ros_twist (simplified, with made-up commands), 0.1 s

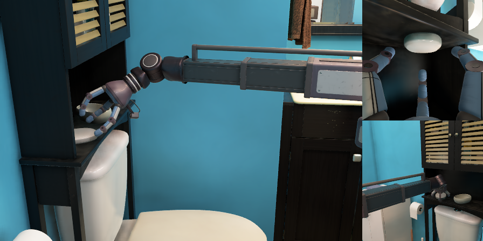R 842 -455 69, 86 4 -51, 22 88 43, 88, tips 0 -69 147, 62 36 147, -14 8 147. Camera 978 741 456, -32 -89 -33, -94 34 -1

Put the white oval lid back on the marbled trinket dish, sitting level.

twist: {linear: {x: 0.095, y: -0.002, z: -0.047}, angular: {x: 0.03, y: 0.22, z: 0.00}}
gripper: {position: 0.087}
thumb: {thumb_x: 0.000, thumb_y: 0.000, thumb_z: 0.000}
index: {index_x: 0.000, index_y: 0.000, index_z: 0.000}
middle: {middle_x: 0.000, middle_y: 0.000, middle_z: 0.000}
